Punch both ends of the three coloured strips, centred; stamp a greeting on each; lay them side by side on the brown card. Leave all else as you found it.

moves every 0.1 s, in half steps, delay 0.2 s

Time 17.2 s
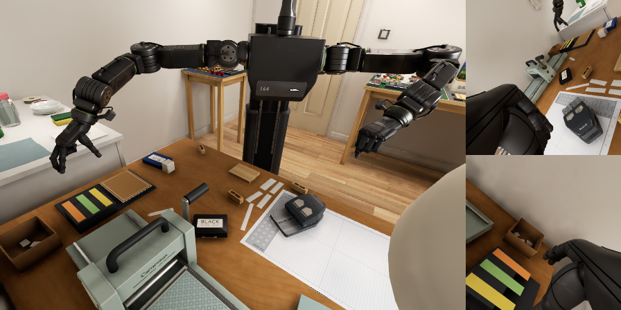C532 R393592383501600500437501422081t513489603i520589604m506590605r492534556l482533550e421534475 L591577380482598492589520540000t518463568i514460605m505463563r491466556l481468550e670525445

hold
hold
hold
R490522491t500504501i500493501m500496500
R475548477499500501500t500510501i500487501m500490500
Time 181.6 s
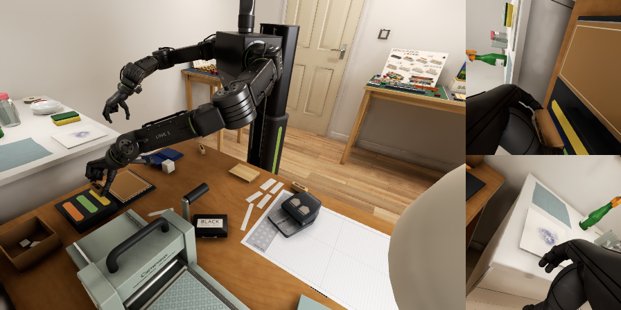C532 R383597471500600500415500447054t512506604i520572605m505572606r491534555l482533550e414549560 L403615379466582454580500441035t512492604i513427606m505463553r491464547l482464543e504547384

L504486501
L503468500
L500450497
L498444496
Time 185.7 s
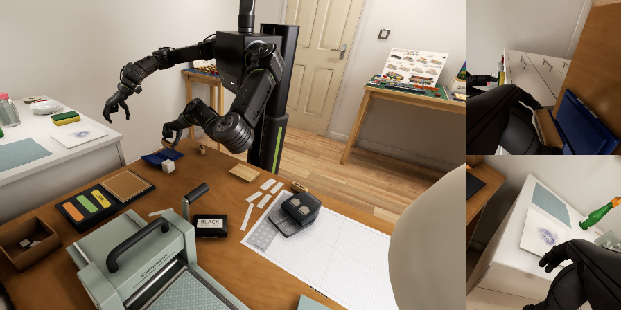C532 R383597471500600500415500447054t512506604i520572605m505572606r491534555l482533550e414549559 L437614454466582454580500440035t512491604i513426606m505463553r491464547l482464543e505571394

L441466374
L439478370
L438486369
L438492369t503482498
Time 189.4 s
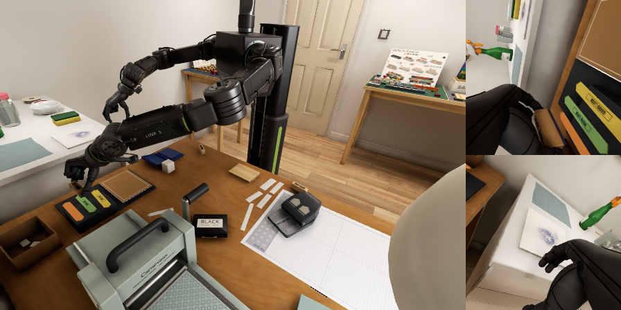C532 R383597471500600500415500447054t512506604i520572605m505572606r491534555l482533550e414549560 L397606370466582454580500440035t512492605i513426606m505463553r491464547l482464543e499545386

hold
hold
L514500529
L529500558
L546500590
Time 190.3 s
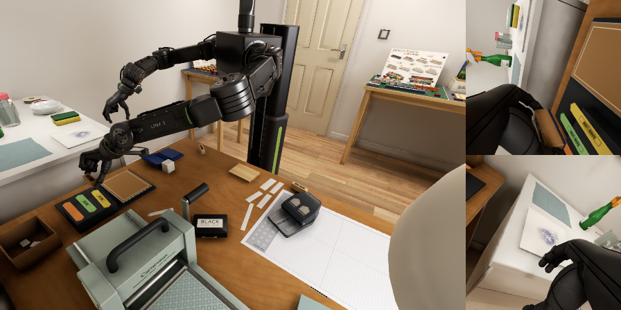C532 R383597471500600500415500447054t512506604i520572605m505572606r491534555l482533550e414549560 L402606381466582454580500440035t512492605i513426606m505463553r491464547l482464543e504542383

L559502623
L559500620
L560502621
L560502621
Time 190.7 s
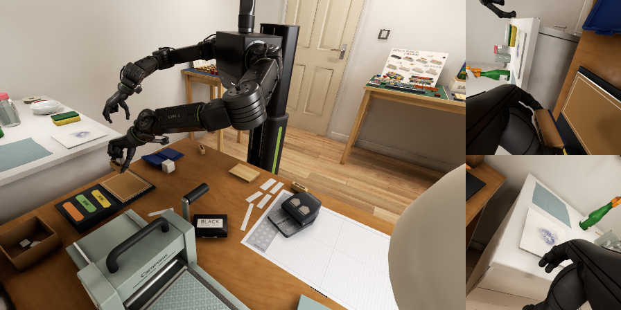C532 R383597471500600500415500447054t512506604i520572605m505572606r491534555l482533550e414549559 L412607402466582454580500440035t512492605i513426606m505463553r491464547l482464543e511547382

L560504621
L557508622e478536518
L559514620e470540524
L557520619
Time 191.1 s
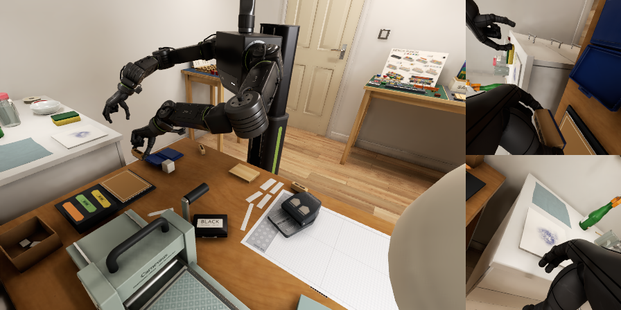C532 R383597471500600500415500447054t512506604i520572605m505572606r491534555l482533550e414549559 L422607422465582454580500440035t512492605i513426606m505463553r491464547l482464543e512553383

L557526616
L554532610
L549538598
L535546569
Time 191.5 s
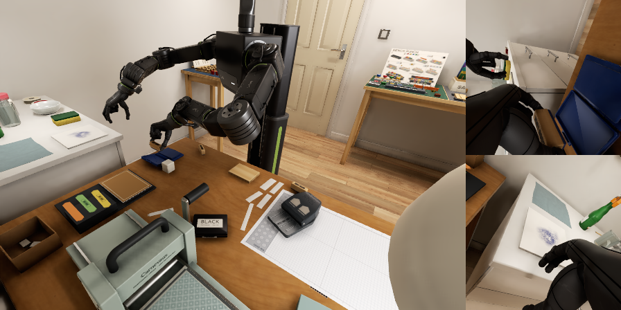C532 R383597471500600500415500447054t512506604i520572605m505572606r491534555l482533550e414549559 L432610442465582454580500440035t512492605i513426606m505463553r491464547l482464543e507561388

L520550537
L508550512e498520514
L503542503e500512508
L503528500
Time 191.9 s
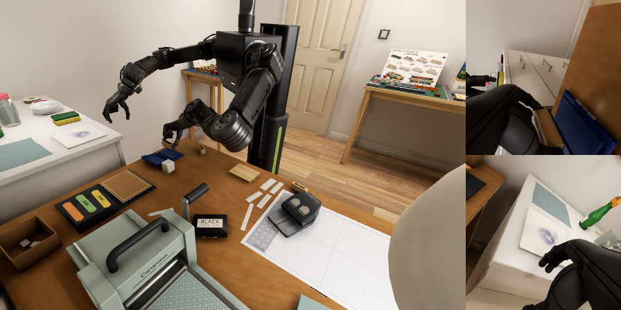C532 R383597471500600500415500447054t512506604i520572605m505572606r491534555l482533550e414549559 L438618456466582454580500440035t512492605i513426606m505463553r491464547l482464543e504570395

L503510500
L503490500
L500472497
L497446492
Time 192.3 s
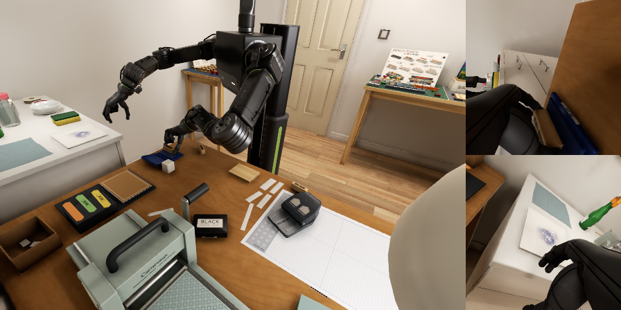C532 R383597471500600500415500447054t512506604i520572605m505572606r491534555l482533550e414549559 L438623456465582454580500440035t511491604i512426606m505463553r491464547l482464543e504572396

L490426481
L476428449
L460440416
L446458390e532428453
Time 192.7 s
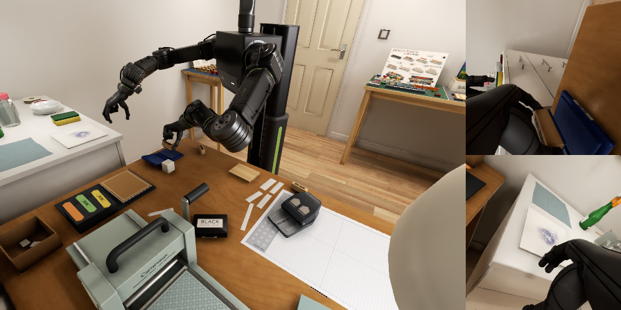C532 R383597471500600500415500447054t512506604i520572605m505572606r491534555l482533550e414549559 L437616455466582454580500440035t512492605i513426606m505463553r491464547l482464543e503569394

L440468379
L438476374
L440484373
L440490373
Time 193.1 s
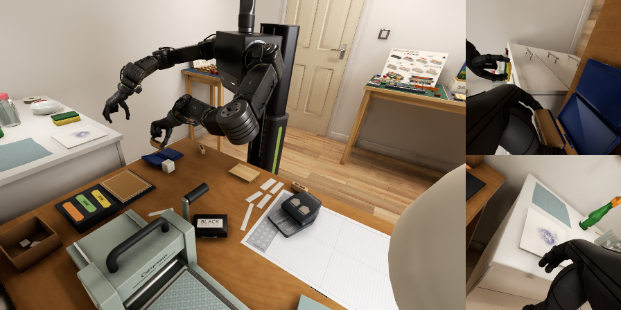C532 R383597471500600500415500447054t512506604i520572605m505572606r491534555l482533550e414549559 L428607436466582454580500440035t512492605i513426606m505463553r491464547l482464543e509555385

L440494373
L438496374
L438498374
L438498374e469464502
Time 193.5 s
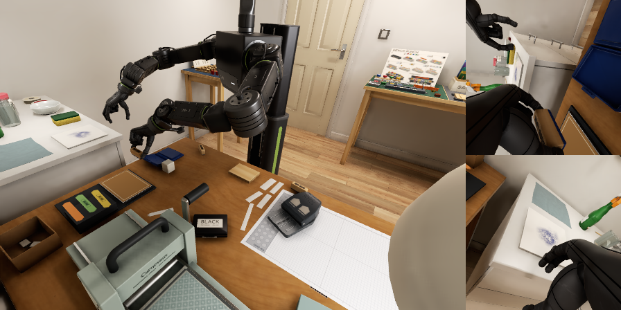C532 R383597471500600500415500447054t512506604i520572605m505572606r491534555l482533550e414549559 L419606417466582454580500440035t512492605i513426606m505463553r491464547l482464543e512551383

L438498374e463462505
L438496374e450462511
L438498374e440472519
L437494373e435496527
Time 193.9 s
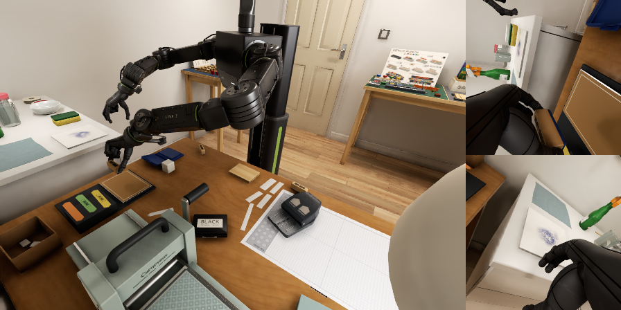C532 R383597471500600500415500447054t512506604i520572605m505572606r491534555l482533550e414549559 L408606396466582455580500440035t512492605i513426606m505463553r491464547l482464543e509545382

L438494374497498500500
L445494391
L459500414
L476502452500502500500
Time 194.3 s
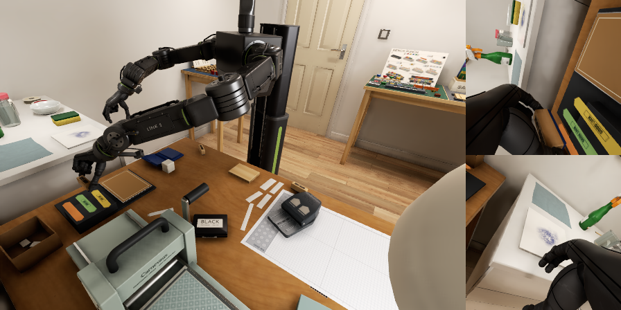C532 R383597471500600500415500447054t512506604i520572605m505572606r491534555l482533550e414549560 L397606373466582454580500440035t512492605i513426606m505463553r491464547l482464543e499543386

hold
L500502500
hold
Lt502482498
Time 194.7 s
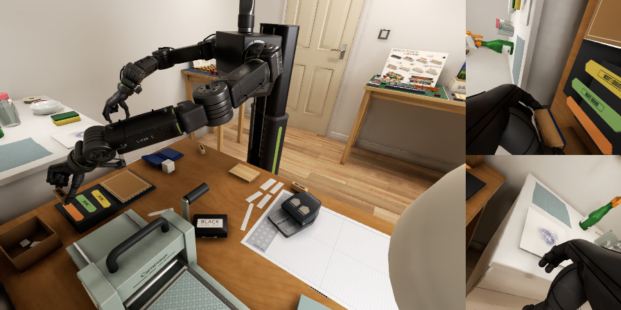C532 R383597471500600500415500447054t512506604i520572605m505572606r491534555l482533550e414549560 L391606362466582454580500440035t512492605i513426606m505463553r491464547l482464543e491549392

hold
L505510507
L506526511
L508542515500502500500
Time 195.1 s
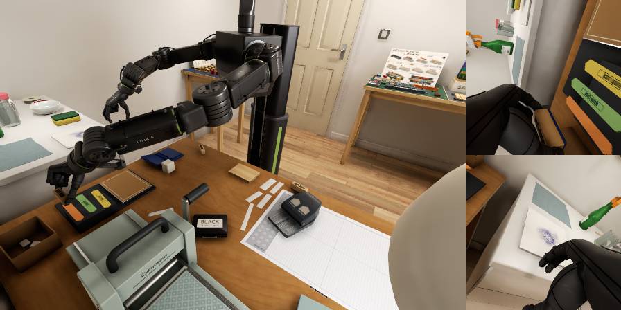C532 R383597471500600500415500447054t512506604i520572605m505572606r491534555l482533550e414549560 L391606362466582454580500440035t513492605i513427606m505463553r491464547l482464543e490549392

L506548514
L505546510
L503546506
L504538504
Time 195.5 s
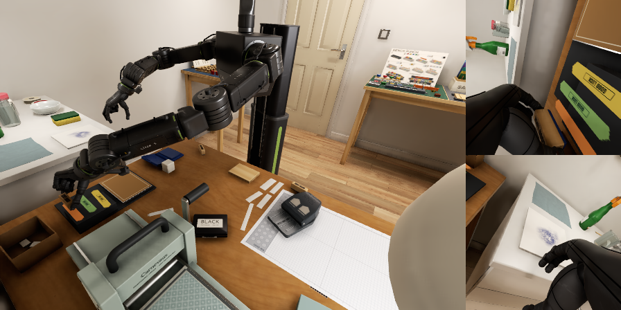C532 R383597471500600500415500447054t512506604i520572605m505572606r491534555l482533550e414549560 L392613364466582454580500439035t513492605i513427606m505463553r491464547l482464543e490552394

hold
L503498503
L504476501
L501458499
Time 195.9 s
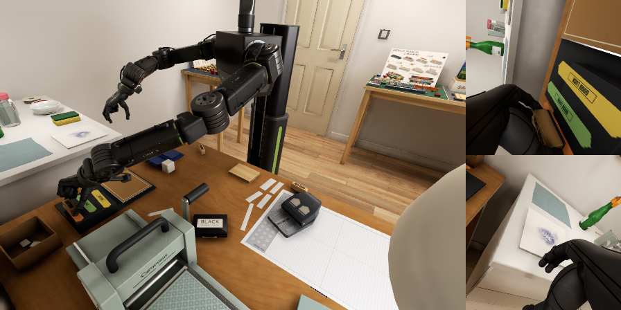C532 R383597471500600500415499447054t512506604i520572605m505572606r491534555l482533550e414549560 L392618364465582454580500439035t512491604i512426606m505463553r491464547l482464543e488557397

L501446496
L503444494e503466484
L501446493500498500500
L500458494
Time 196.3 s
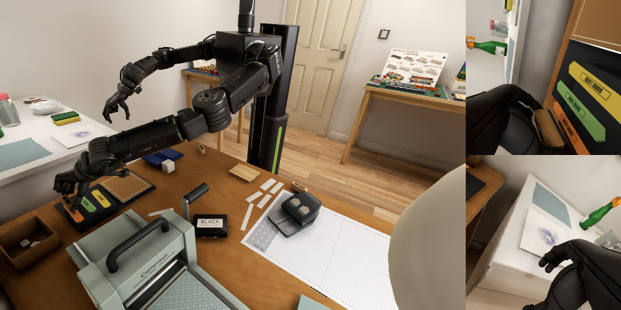C532 R383597471500600500415500447054t512506604i520572605m505572606r491534555l482533550e414549559 L392612363466582454580500439035t513492605i513426606m505463553r491464547l482464543e490554394

L500474497
hold
hold
hold
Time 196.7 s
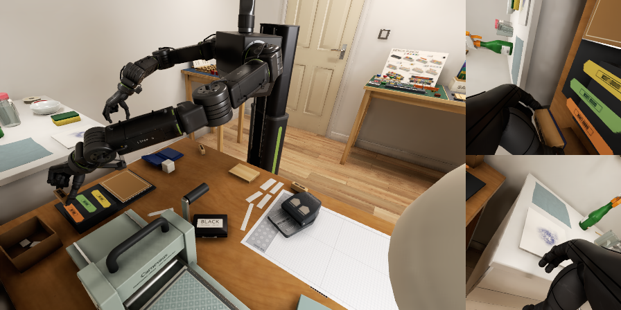C532 R383597471500600500415500447054t512506604i520572605m505572606r491534555l482533550e414549560 L391606362466582454580499440035t513492605i513426606m505463553r491464547l482464543e490549392

hold
hold
hold
L503496503
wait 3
Rt500504501i500497500m500497500 L533496508
Rt500510501i500492500m500491500 L565496515499502501500
Rt500513501i500488500m500488500 L602496524499504501500
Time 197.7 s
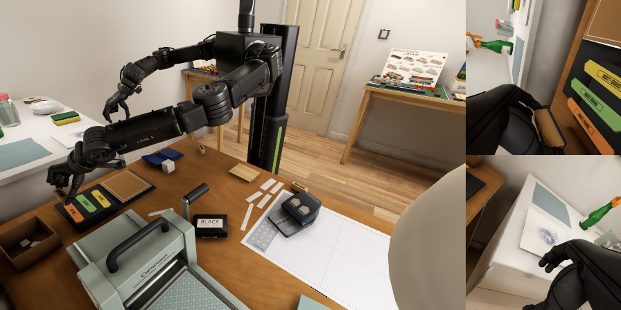C532 R383597471500600500415500447054t512506604i520572605m505572606r491534555l482533550e414549560 L391606362466582454580499440035t513492605i513426606m505463553r491464547l482464543e491549392

Rt500507500i500492500m500492500 L623498530e626460441
Rt501511498i499494499m500494498r500500499l500500499 L635500535503506500500e628460451
Rt500501500i500498500m500497500r500499500l500501500 L639500537503506500500e625464462
Rt501506499i500496500m500496499r500499500 L641500538503506500500
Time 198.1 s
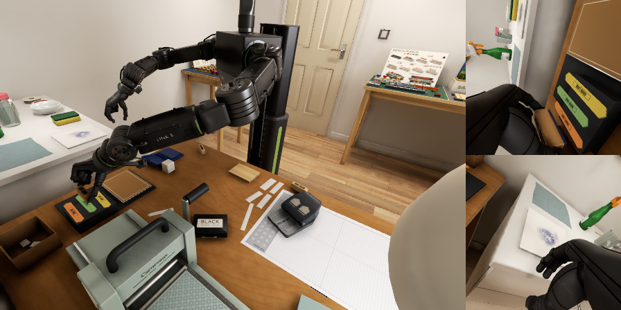C532 R383597471500600500415500447031t512517605i520561605m505561606r491534555l482533550e414549560 L407605365465581453579499439035t513492605i513426606m505463553r491464547l482464543e506544383

Rt502520494i499489498m499489497r500500498l500500498 L639500537501506499500
Rt500499500i500499500m500501500r500501500l500499500 L639500537501506499500
Rm500504501 L638500538501506499500
Ri501506501l500500501 L638500538
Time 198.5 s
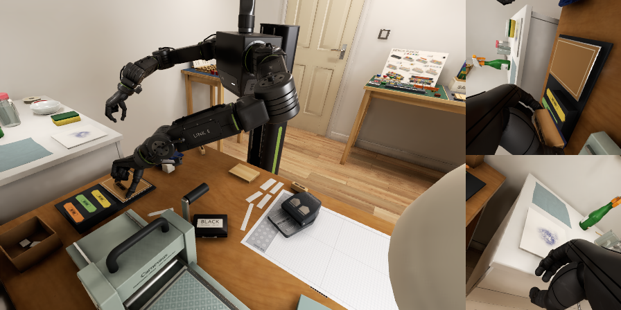C532 R383597471500600500415500447009t514531602i519553604m505553603r492534554l482533549e414549560 L430606371463581455577500436035t513492605i513426606m505463553r491464547l482464543e529539378

R504500498r500500501 L638500538501506499500t500482498
R522500488503494497500t500499500i500501500 L638498535
R542502471504488493500 L638498535501506499500
R567504453507482490500 L636500534501506499500
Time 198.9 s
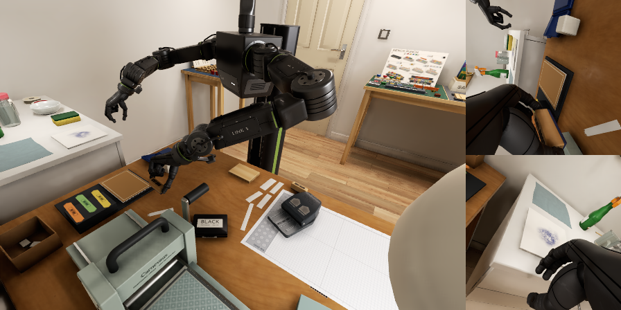C532 R383597471500600500415500447026t513520604i520559605m505559605r492534555l482533550e414549559 L453606376462581456575500434035t513492605i513426606m505463553r491464547l482464543e551537379

R586504437508478488500e497500441 L636502534501506499500
R597506431511474488500e495482428 L636506534e611480568
R602506428511474488500e494464420 L636512534500504500500
R601506430512474487500e497460417 L631530534500504500500
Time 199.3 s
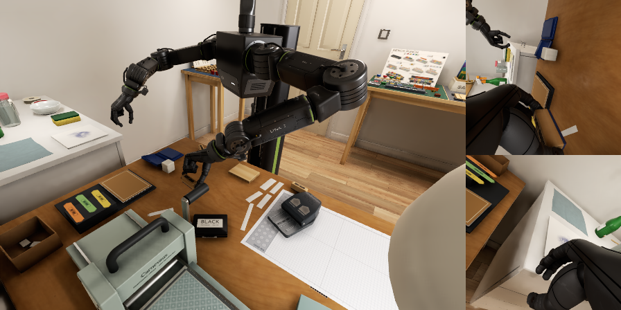C532 R394598463505600504422507438026t513520604i520559605m505559605r492534556l482533550e413550553 L476606382461582458573500432035t512492605i513426606m505463553r491464547l482464543e571532387

R602506428512474487500e504470412 L624546533
R600506428512474487500e509468409 L611562530
R598506430512474489500e516476407 L595566526
R583504440511478491500e520484415 L566562522
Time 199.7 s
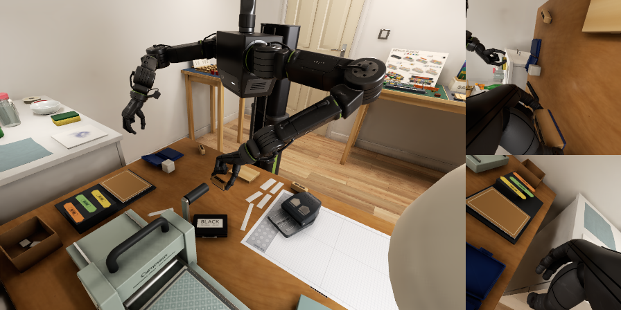C532 R412599450511599513433517428026t513520604i520559605m505559605r492534556l482533550e413544539 L498611387460581458572499430035t512492605i513426606m505463553r491464547l482464543e589533402

R567502453510482492500 L538552515
R541502472 L517546508
L506540505t501486499i501514500
R507500498499498499500 L503528503t500495500i500505500
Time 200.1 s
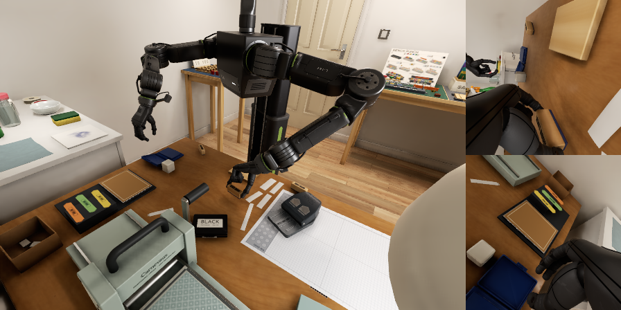C532 R426600440514597521443525422026t513520604i520559605m505559605r492534556l482533550e416541525 L508621390459581458572500430035t512492605i513426606m505463553r491464547l482464543e597541413

Lt500501500i500499500
Lt500501500i500499500
R500498503 Lt500502500i500498500
Lt500502500i500498500
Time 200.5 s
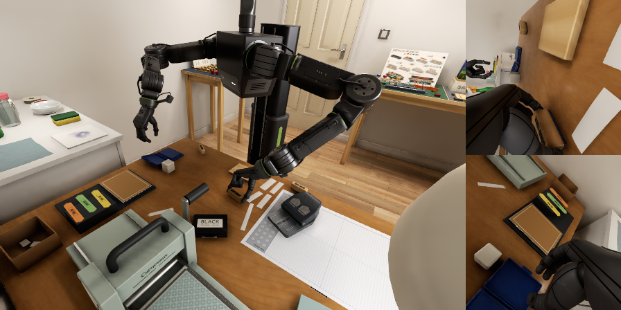C532 R427600439515597521445526421026t513520604i520559605m505559605r492534556l482533550e416541523 L509626390460582458572500430037t511493605i512425606m505463553r491464547l482464543e597545413

Lt500506500i500495500m500500501r500501501l500501501
Lt501508500i500495500m500501505r500500503l501502502
Lt501506500m500501506r500501504l500502504
Li500501500m500501506r500501502l500501503
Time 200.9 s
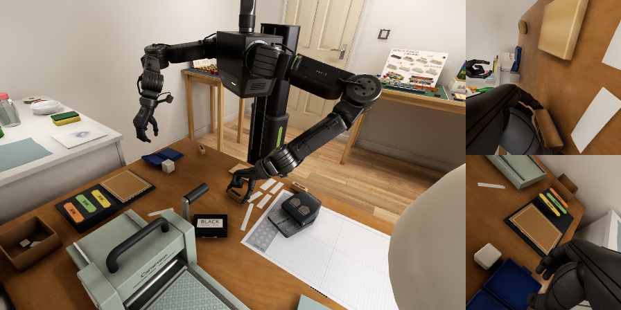C532 R427600439515597521445526421026t513520604i520559605m505559605r492534556l482533550e416541523 L509626390460582459572500430044t511497605i512420606m505463554r491465548l482465543e597545413

Lm500500504r500502503
Li500501499r500501503l501500504
Lm500499502r500501503
Ll501501502
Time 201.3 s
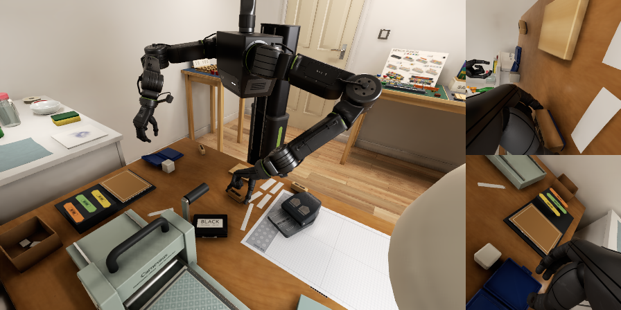C532 R427600439515597521445526421026t513520604i520559605m505559605r492534556l482533550e416541523 L509626390460582459572500430048t512502605i512420606m505464561r492466552l482467547e597545413

L500494503i500499500m500500501r500500502l500500501
L500478503
L500456503
L501436501
